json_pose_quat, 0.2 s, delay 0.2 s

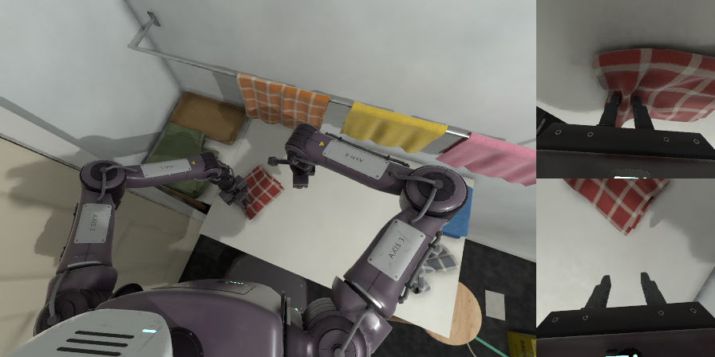R 468 -185 167, 1 0 -100, 100 0 1, 48. L 411 34 18, -30 -33 -90, 74 -68 0, 23. Base. Camera 192 -157 988, 32 10 -94, 4 -100 -9
{"right": {"position": [0.468, -0.185, 0.167], "rotation": [0.001, 0.706, 0.708, 0.003], "gripper": 0.048}, "left": {"position": [0.411, 0.034, 0.018], "rotation": [0.092, 0.892, 0.391, -0.206], "gripper": 0.023}, "base": [0.000, 0.000, 0.000]}

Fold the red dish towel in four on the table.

{"right": {"position": [0.469, -0.185, 0.167]}, "left": {"position": [0.411, 0.034, 0.014], "rotation": [0.087, 0.893, 0.392, -0.204], "gripper": 0.007}}
